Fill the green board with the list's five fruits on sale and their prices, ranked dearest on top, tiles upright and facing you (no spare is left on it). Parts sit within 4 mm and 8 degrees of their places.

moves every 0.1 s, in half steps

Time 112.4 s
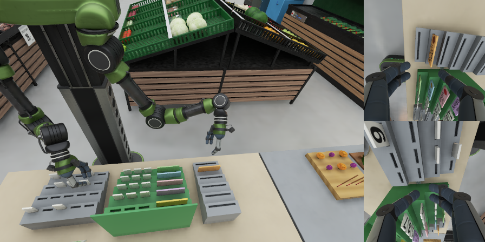C546 R401686333528596495491508599018t500482645i512517646m488517646e327675397 L548680375485597481514483402056t500537645i512464647m488465646e475663410

R379542559492502501500
R380542560492502501500
R381544559492502501500
R381546559492502501500
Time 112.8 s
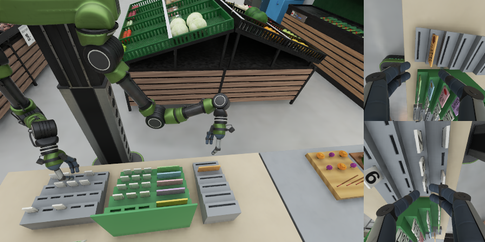C546 R384692341528596491492512599018t500482645i512517646m488517646e305674414 L548680375485597481514483402056t500537645i512464647m488465646e475663410

R383546557493502499500
R394546553494502501500
R411544544
R437538531
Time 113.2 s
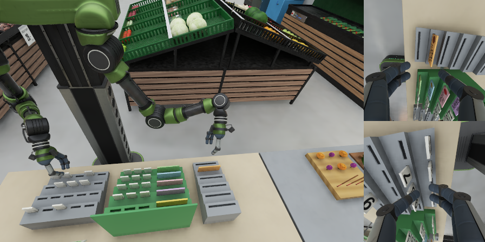C546 R365701350528595487493516599018t500482645i512517646m488517646e288666432 L547680375485597481514483402056t500537645i512464647m488465646e475663409

R462534518
R480526509
R492518504
R496510502
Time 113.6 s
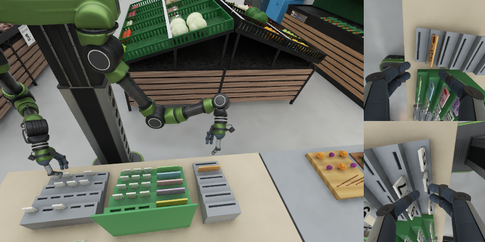C546 R361705352527595487493516599018t500482645i512517646m488517646e285662438 L548680375485597481514483402056t500537645i512464647m488465646e475663410

hold
hold
hold
hold
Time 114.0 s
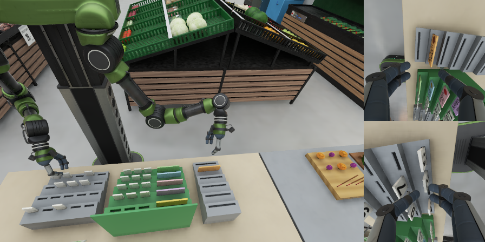C546 R361705352527595487493516599018t500482645i512517646m488517646e285662438 L548680375485597481514483402056t500537645i512464647m488465646e475663409

hold
R498500499
hold
hold
hold
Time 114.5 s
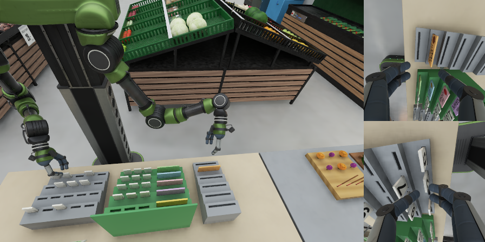C546 R361705352527595487493516599018t500482645i512517646m488517646e285662438 L548680375485597481514483402056t500537645i512464647m488465646e475663410

R497510500
R498520499
R498536499503500500500
R498544499t500503500i500497500m500496500
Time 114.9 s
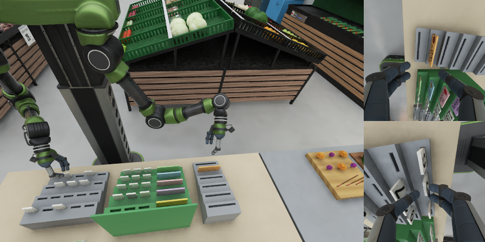C546 R361709351527595488493515599018t500482645i512517646m488517646e285662438 L548680375485597481514483402056t500537645i512464647m488465646e475663410

R497544500i500496500
R497534500t500503500i500496500m500496500
Rt500504500i500496500m500496500
R499508502i500496500m500496500
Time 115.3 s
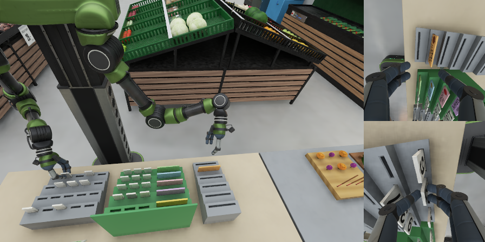C546 R361714351527595488493514599009t500486645i512512646m488512646e286662438 L548680375485597481514483402056t500537645i512464647m488465646e475663410

R499502502t500504500i500496500m500496500
R499498502t500504500i500496500m500495500
R497490500i500496500m500495500
R497480500t500501500i500499500m500499500
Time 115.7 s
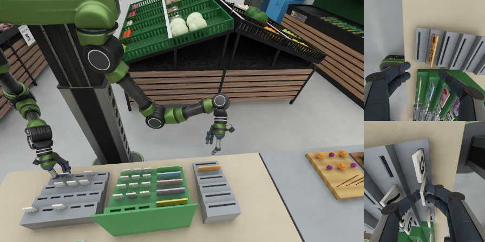C546 R361714351527595488493514599004t500489646i512510647m488509647e286662438 L548680375485597481514483402056t500537645i512464647m488465646e475663410

R503460500t500504498i500497498m500497498
R512442497t500507496i500495497m500495497
R542426490t500508496i500494497m500494497
R571422482m500493497
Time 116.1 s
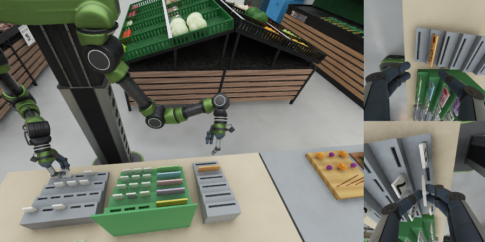C546 R365704350527595488493514599002t500490644i512509646m488509646e286664435 L548680375485597481514483402056t500537645i512464647m488465646e475663409

R596422472t500506498i500494498
R607424468
R614430463
R615434461500498500500
